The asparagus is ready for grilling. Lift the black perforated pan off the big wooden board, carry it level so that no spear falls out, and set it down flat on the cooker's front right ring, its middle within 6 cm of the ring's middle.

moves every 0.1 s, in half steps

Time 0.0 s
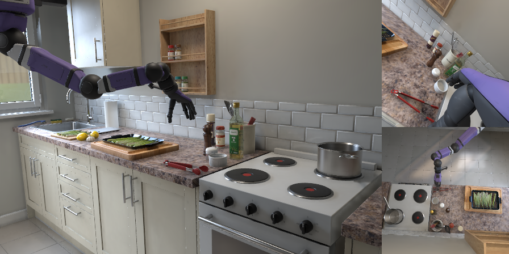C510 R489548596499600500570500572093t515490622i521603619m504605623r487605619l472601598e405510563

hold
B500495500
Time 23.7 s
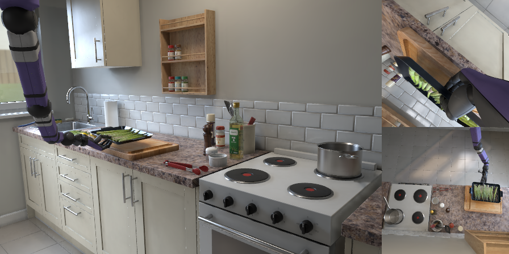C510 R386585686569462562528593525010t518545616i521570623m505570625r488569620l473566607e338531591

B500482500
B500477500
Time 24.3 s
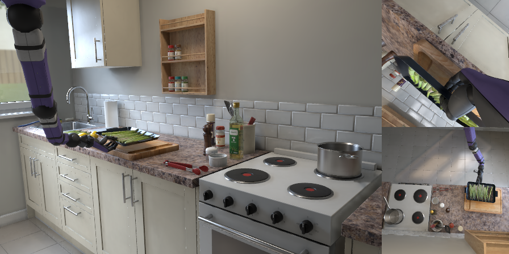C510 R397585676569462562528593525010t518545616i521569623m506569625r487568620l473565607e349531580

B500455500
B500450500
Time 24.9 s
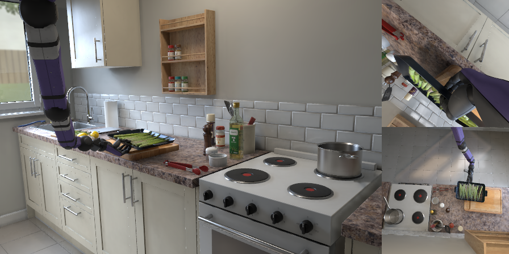C510 R422586652569462562528593525010t518545616i521569623m506569625r487568620l473565607e373531557

B500433500
B500431500
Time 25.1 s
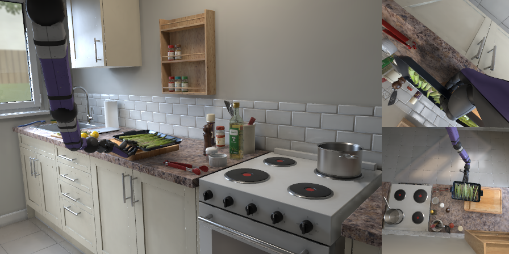C510 R432585642569462562528593525010t518545616i521569623m506569625r487568620l473565607e383531547

B500429499
Rm499474488 B500427499
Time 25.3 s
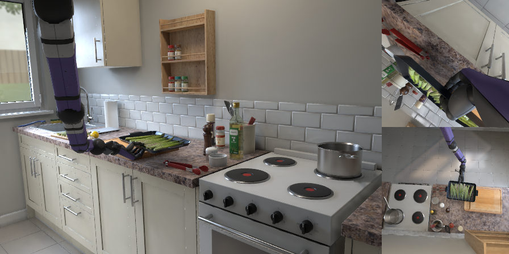C510 R443585632569462562528593525010t518545616i521569623m506569625r487568620l473565607e394531537

B501425500
B501424500
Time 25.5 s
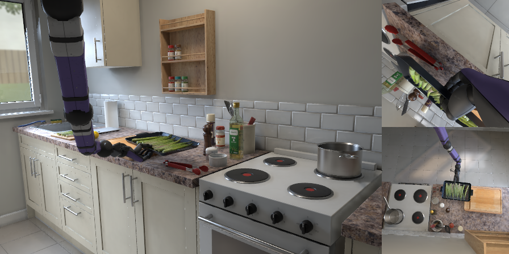C510 R454586621569462562528593525010t518545616i521569623m504569624r487568620l473565607e405531526

B500423500
B500422500
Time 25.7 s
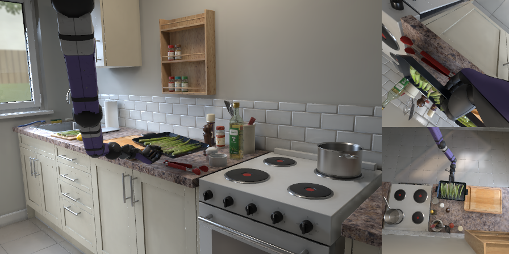C510 R463585613569462562528593525010t518545616i521569622m503569624r487567620l473565607e417531515

B501421500
B501422500
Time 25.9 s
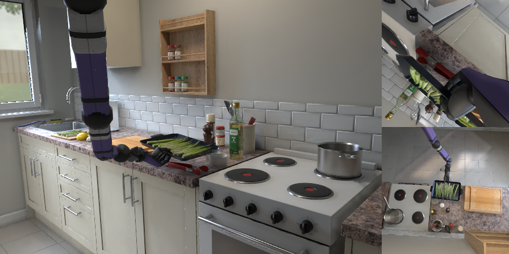C510 R478585598569462562528593525010t518545616i521569623m503569624r487567620l473565607e429531504

B500422500
B500423500
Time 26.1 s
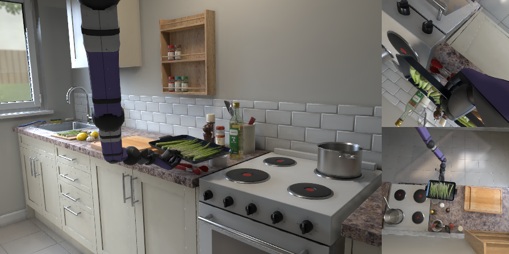C510 R490585587569462562528593525010t518545616i521570623m503569624r487567620l473565607e440531492

B501424500
B501426500
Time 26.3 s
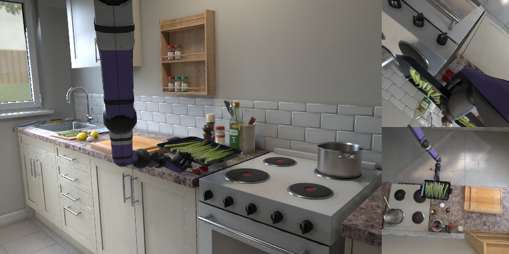C510 R501586576569462562528593525010t518545616i521569622m503569624r487567620l473565607e452531481

B500428500
B500430500
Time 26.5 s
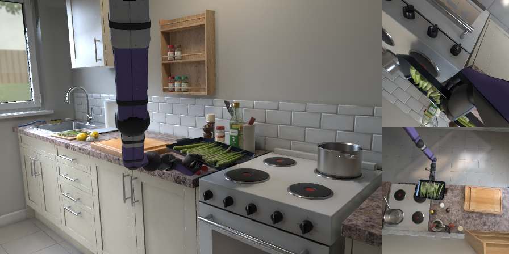C510 R512585565569462562528593525010t518545616i521570623m503569624r487567620l473565607e463531471

B500432500
B500434500
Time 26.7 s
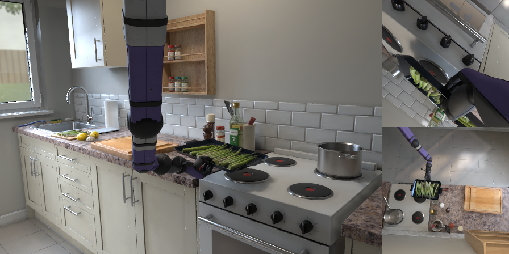C510 R520586558569462562528593525010t518545616i521570623m503569624r487567620l473565607e473531461

B501437500
B501441499
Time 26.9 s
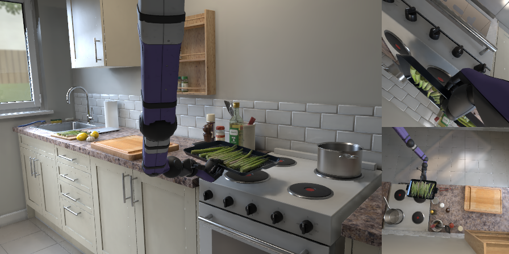C510 R532586546569462562528593525010t518545616i521569623m503569624r487567620l473565607e483531452

B500445499
B500448500
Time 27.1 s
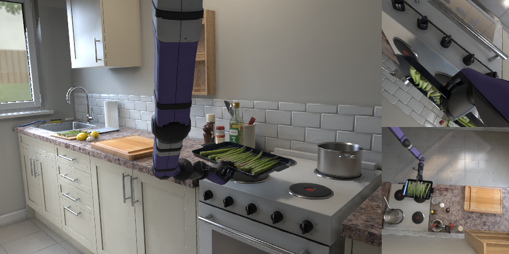C510 R541585538569462562528593525010t518545616i521570623m503569624r487567620l473565607e492531443

Rt503529476i500481495r501497500 B500452500
B500456500
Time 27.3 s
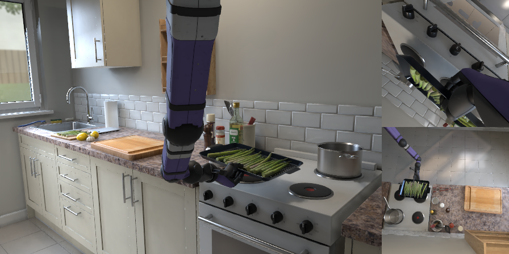C510 R547585533569462562528593525010t518545616i521569623m503569624r487567620l473565607e499531436

B501461500
Rt504529477r501495499 B501465500
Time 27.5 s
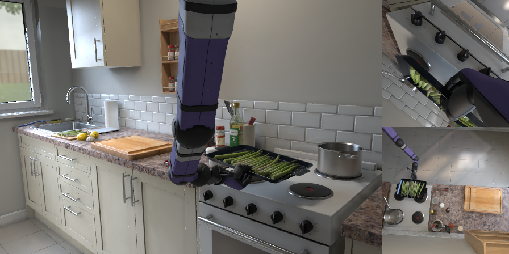C510 R555586525569462562528593525010t518545616i521569623m503569624r488568621l473565607e505531431

B500470500
B500475500
